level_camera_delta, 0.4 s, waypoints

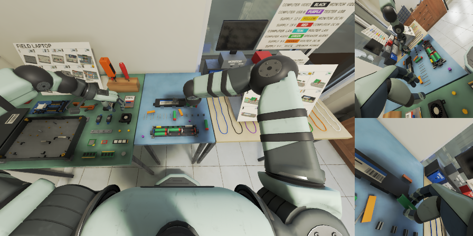R 87 552 434, 0 100 1, 32 0 95, 14, tips 13 25 105, 20 51 105, 6 52 105, -8 35 48. L -275 443 323, 1 100 0, -94 1 -34, 22, tips 13 -22 104, 20 -57 105, 5 -57 105, -8 -34 55. Base. Head 0 58. Camera 609, 0 85 53, 100 0 0

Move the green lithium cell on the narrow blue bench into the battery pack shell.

R440501402499476500487t501511497i499494498m499495498r500501499 L500500500500500500501t500500500m500500500r500500500 B500500500
